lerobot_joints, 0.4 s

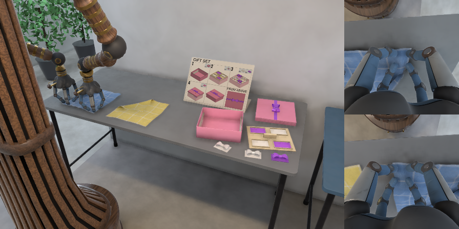R joints 23 29 -103 73 31 -69 28, 436 59 19, 0 0 -100, 74 67 0, 40, tips 0 -29 179, 30 0 179, 0 30 179, -30 0 179. L joints 74 43 -131 87 36 -61 -2, 445 279 18, 0 0 -100, -67 74 1, 40, tips 0 30 179, 31 0 179, 0 -30 179, -30 0 179. Torso joints 681. Base. Camera -677 -1068 858, 76 39 -52, 45 -89 -3
{"right_j1.pos": 22.8, "right_j2.pos": 29.3, "right_j3.pos": -103.4, "right_j4.pos": 73.3, "right_j5.pos": 30.8, "right_j6.pos": -68.9, "right_j7.pos": 28.1, "right_grip.pos": 20, "right_thumb_x.pos": 0.0, "right_thumb_y.pos": -29.4, "right_thumb_z.pos": 179.0, "right_index_x.pos": 29.9, "right_index_y.pos": -0.2, "right_index_z.pos": 179.0, "right_middle_x.pos": -0.2, "right_middle_y.pos": 29.9, "right_middle_z.pos": 179.0, "right_ring_x.pos": -29.7, "right_ring_y.pos": -0.4, "right_ring_z.pos": 178.9, "left_j1.pos": 74.1, "left_j2.pos": 43.2, "left_j3.pos": -131.0, "left_j4.pos": 86.7, "left_j5.pos": 36.2, "left_j6.pos": -61.0, "left_j7.pos": -1.7, "left_grip.pos": 21, "left_thumb_x.pos": 0.0, "left_thumb_y.pos": 29.6, "left_thumb_z.pos": 178.9, "left_index_x.pos": 30.8, "left_index_y.pos": 0.3, "left_index_z.pos": 179.2, "left_middle_x.pos": -0.1, "left_middle_y.pos": -30.2, "left_middle_z.pos": 178.6, "left_ring_x.pos": -29.9, "left_ring_y.pos": 0.4, "left_ring_z.pos": 178.9, "t1.pos": 680.7, "forward.pos": 0.0, "left.pos": 0.0, "turn_left.pos": 0.0}

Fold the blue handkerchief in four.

{"right_j1.pos": 22.1, "right_j2.pos": 29.2, "right_j3.pos": -102.9, "right_j4.pos": 72.7, "right_j5.pos": 30.8, "right_j6.pos": -68.7, "right_j7.pos": 28.1, "right_grip.pos": 13, "right_thumb_x.pos": 0.0, "right_thumb_y.pos": -21.3, "right_thumb_z.pos": 178.8, "right_index_x.pos": 22.5, "right_index_y.pos": -0.1, "right_index_z.pos": 178.9, "right_middle_x.pos": -0.2, "right_middle_y.pos": 22.5, "right_middle_z.pos": 178.9, "right_ring_x.pos": -22.0, "right_ring_y.pos": -0.4, "right_ring_z.pos": 178.7, "left_j1.pos": 73.9, "left_j2.pos": 42.8, "left_j3.pos": -131.0, "left_j4.pos": 86.3, "left_j5.pos": 36.1, "left_j6.pos": -60.8, "left_j7.pos": -1.6, "left_grip.pos": 15, "left_thumb_x.pos": 0.0, "left_thumb_y.pos": 22.4, "left_thumb_z.pos": 178.6, "left_index_x.pos": 22.8, "left_index_y.pos": -0.4, "left_index_z.pos": 178.9, "left_middle_x.pos": -0.1, "left_middle_y.pos": -24.0, "left_middle_z.pos": 178.4, "left_ring_x.pos": -22.9, "left_ring_y.pos": 0.5, "left_ring_z.pos": 178.5, "t1.pos": 679.9, "forward.pos": 0.0, "left.pos": 0.0, "turn_left.pos": 0.0}
